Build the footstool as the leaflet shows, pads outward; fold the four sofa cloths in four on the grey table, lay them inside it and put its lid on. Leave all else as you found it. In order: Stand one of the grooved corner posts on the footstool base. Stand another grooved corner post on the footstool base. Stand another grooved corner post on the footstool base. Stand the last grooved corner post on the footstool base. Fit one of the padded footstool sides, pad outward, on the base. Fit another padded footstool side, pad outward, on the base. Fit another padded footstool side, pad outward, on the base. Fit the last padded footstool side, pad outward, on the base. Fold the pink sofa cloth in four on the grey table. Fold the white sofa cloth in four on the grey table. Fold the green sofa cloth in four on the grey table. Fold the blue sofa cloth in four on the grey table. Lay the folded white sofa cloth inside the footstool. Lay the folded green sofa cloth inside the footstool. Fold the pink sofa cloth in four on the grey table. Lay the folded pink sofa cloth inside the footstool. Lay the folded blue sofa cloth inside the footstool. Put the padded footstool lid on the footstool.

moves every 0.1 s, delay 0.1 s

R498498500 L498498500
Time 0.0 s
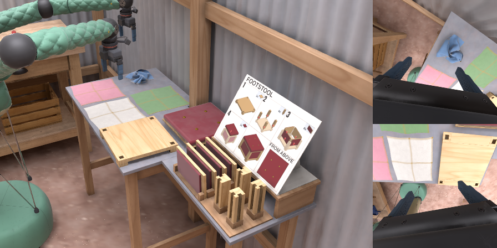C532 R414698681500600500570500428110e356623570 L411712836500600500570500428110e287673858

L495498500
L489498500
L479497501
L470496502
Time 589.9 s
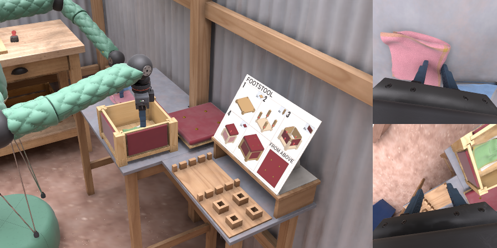C532 R457696578500600499484501599059e356655503 L406768763502600496451505587033e317656835

L498508500500500499495
hold
hold
hold
L498507500500500500494
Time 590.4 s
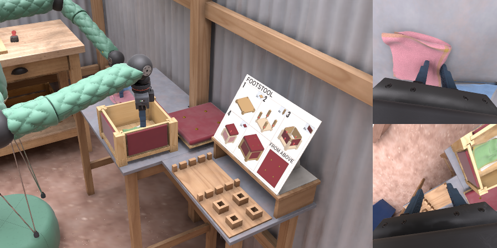C532 R457696578500600499484501599059e356655503 L406768763503600496451505587029e316656836

hold
L498508500
hold
L498508500500500501495
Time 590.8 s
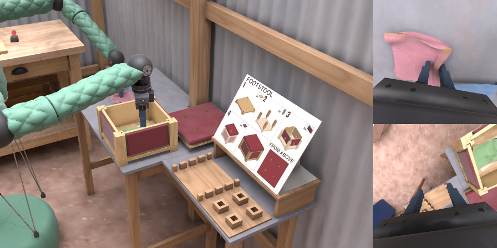C532 R457696578500600499484501599059e356655503 L406768762503600496452505587023e316656836

hold
hold
hold
L497508501501500500494
hold
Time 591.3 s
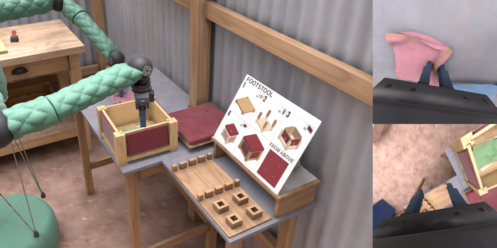C532 R457696578500600499484501599059e356655503 L406768762503600495452506587013e316656836

hold
hold
L496508502500500501496
hold
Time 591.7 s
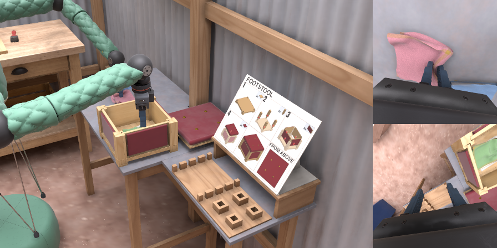C532 R457696578500600499484501599059e356655503 L406768762503600495452506587011e316656836

L497509502
hold
L497508501501500501495
L497508501501500501495
L497509500
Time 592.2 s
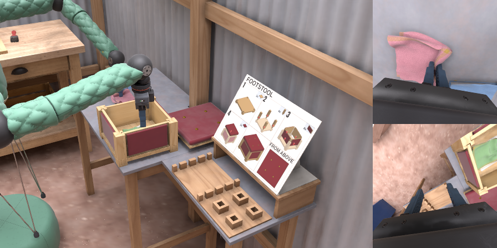C532 R457696578500600499484501599059e357655503 L406768762503600495452506587006e316656836

hold
L497508500
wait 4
L497508500500500500500
hold
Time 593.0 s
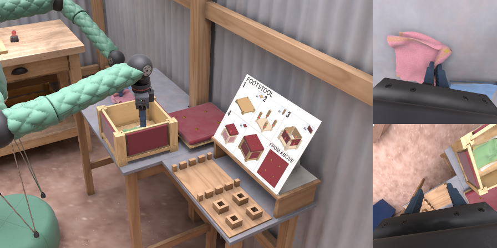C532 R457696578500600499484501599059e356655503 L406768762503600495452505587006e316656836

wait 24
L497509500
hold
L497508500
hold
hold
hold
hold
hold
hold
hold
hold
hold
hold
hold
hold
hold
hold
hold
hold
L498500500
L497501501
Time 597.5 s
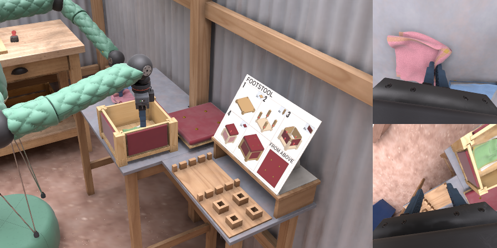C532 R457696578500600499484501599059e356655503 L406768762503600495452505587005e316656836

hold
hold
hold
L498501500
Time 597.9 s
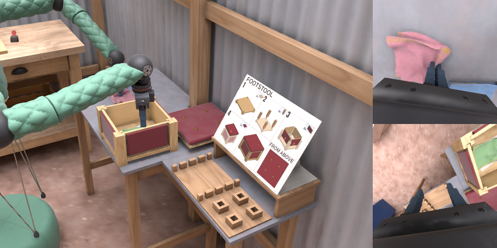C532 R457696578500600499484501599059e356656503 L406768763503600495452505587003e316656836

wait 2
L498498500
L498493500
L499486499499500499500
L499479498
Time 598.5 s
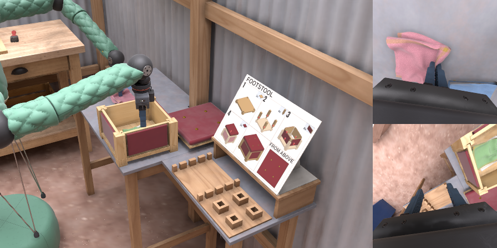C532 R457696578500600499484501599059e356656503 L406766762503600495452505587003e315654837

L499474498498501499500
L499471497498501499500
L500471495497502498500e500490501
L501471493497503498500
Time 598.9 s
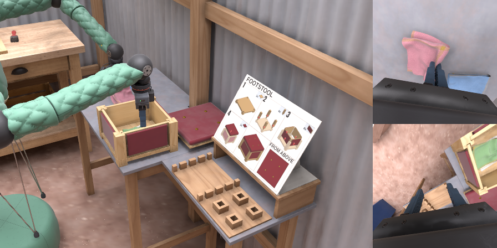C532 R457695578500600499484501599059e356655503 L406756761504600492453509588003e312649839

L502471493497504498500
L502471492497505498500
L502470491497505497500
L501471491497504497500
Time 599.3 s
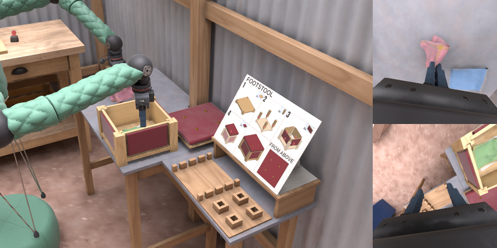C532 R457696578500600499484501599059e356655503 L407743758507599488459514590003e310645840

L502473493497504498500
L501478494497503498500e502494498
L500484495498502499500
L500489497498502499500
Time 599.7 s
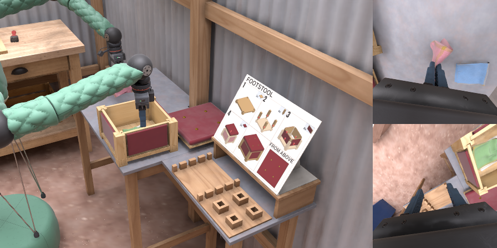C532 R457696578500600499484501599059e356656503 L408733755510598483464519591003e309641840

L499494499
hold
L499498500
hold
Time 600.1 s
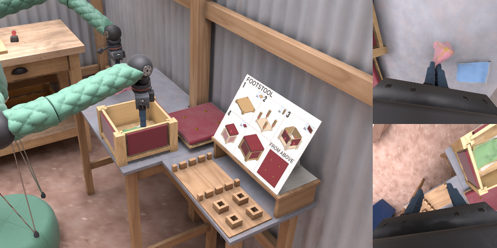C532 R457696578500600499484501599059e356656503 L409732754510598482465520592003e309641841

hold
hold
hold
hold
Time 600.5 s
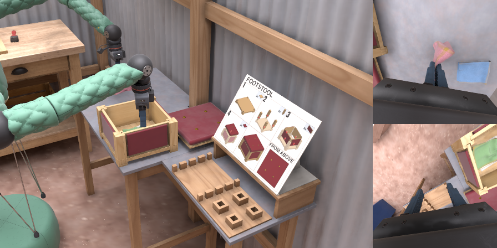C532 R457696578500600499484501599059e356656503 L409731754510598482465520592003e309641841

hold
hold
hold
hold
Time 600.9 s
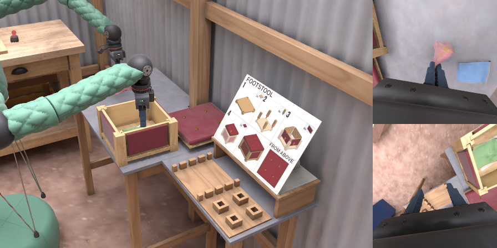C532 R457696578500600499484501599059e356656503 L409731754510598482465520592003e309641841

hold
L499497499501502500500
L499494497501504500500
L500490495501506499500
L501487494502509499500
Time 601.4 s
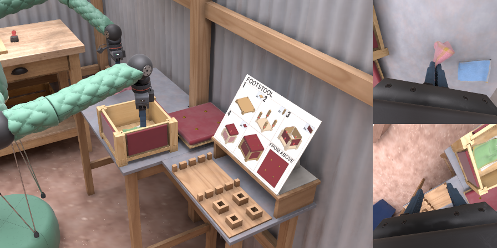C532 R457696578500600499484501599059e356656503 L409730753509598482471519594003e310640840

L502483492503511499500
L502481490503513499500
L502480489503514499500
L502481489503514499500
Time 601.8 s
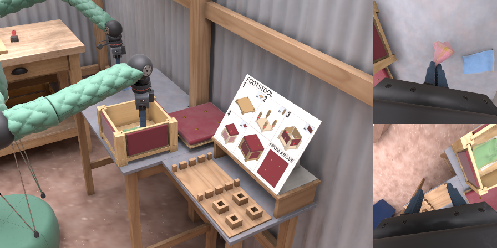C532 R457696578500600499484501599059e356656503 L411722748507599485489515598003e313636837

L502480490503514499500
L502480490503513499500
L503480489503514499500
L503481489503514499500e515491487
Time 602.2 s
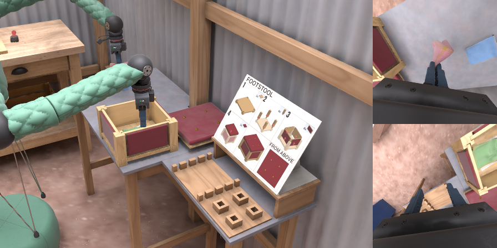C532 R457696578500600499484501599059e356656503 L412714744506599489510511599003e317631833

L503482489502514499500e514490487
L503483487502514500500e515492486
L503486486503514500500e517499485
L503488484502514500500e518500484
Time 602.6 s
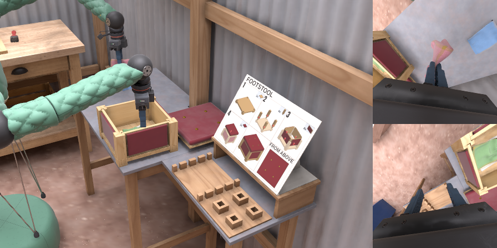C532 R457696578500600499484501599059e356656503 L414708738505600491530507595003e321627829

L503492482502514500500
L504493481502513500500
L504493480502514501500
L504493480502514501500
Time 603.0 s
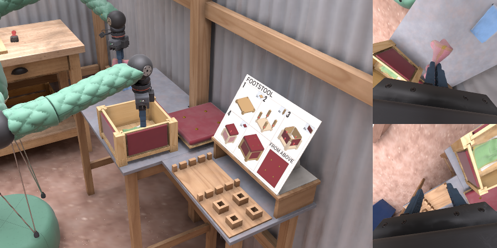C532 R457696578500600499484501599059e356656503 L416705730502600493549505587003e328626823

L504494480502514500500
L503494481502514500500
L503494480501514501500
L504494480501514501500
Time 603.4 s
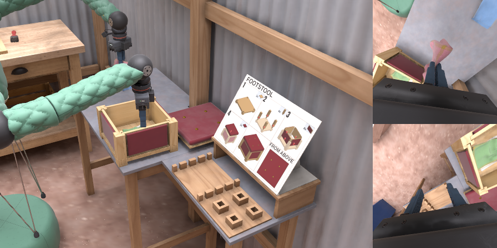C532 R457696578500600499484501599059e356656503 L419703721500600496566503575003e334625816

L504494481502514500500
L504494479502514500500
L504494480502514501500
L504494480502514501500
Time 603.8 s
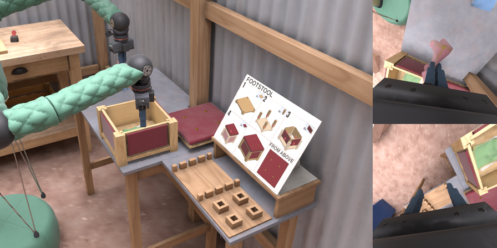C532 R457696578500600499484501599059e356656503 L421701712498600499580502559003e340625808

L504494480502514500500
L504494481501514500500
L504494481501514501500e516499475
L504494480502514501500e517498472
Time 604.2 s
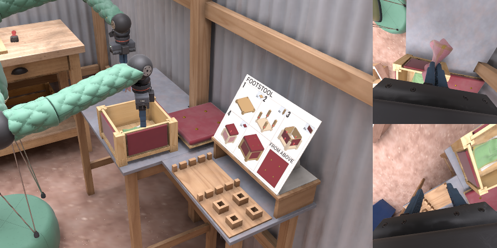C532 R457696578500600499484501599059e356656503 L424700704497600502591502541003e346624800

L504493480502514500500e516501474
L504494481502514500500
L504495481502514501500
L504496481501514501500
